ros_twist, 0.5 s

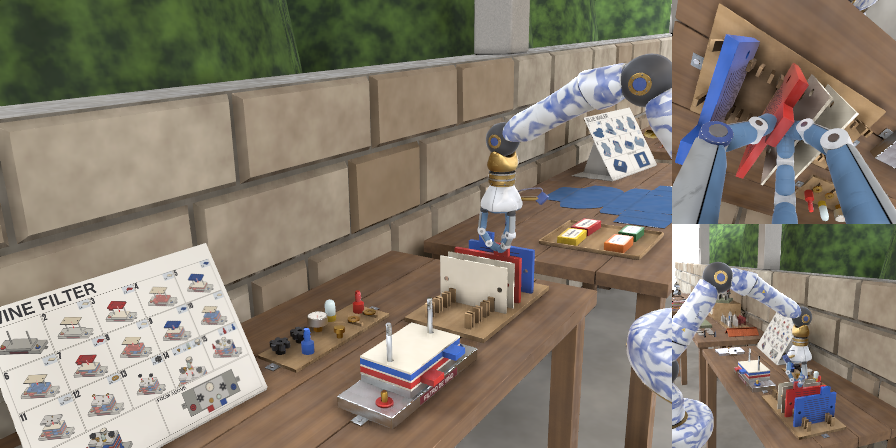R 542 -18 147, 1 -1 -100, 0 100 -1, 5, tips 0 -16 146, 3 5 145, -6 6 143. Base. Camera -88 1308 630, 62 -73 -28, -77 -64 -5

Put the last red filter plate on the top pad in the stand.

twist: {linear: {x: 0.001, y: 0.001, z: 0.143}, angular: {x: 0.00, y: 0.00, z: -0.02}}
gripper: {position: 0.044}
thumb: {thumb_x: 0.000, thumb_y: 0.003, thumb_z: -0.004}
index: {index_x: -0.004, index_y: -0.001, index_z: -0.008}
middle: {middle_x: 0.002, middle_y: -0.001, middle_z: -0.005}
cmd_vel: {linear: {x: 0.000, y: 0.000}, angular: {z: 0.000}}
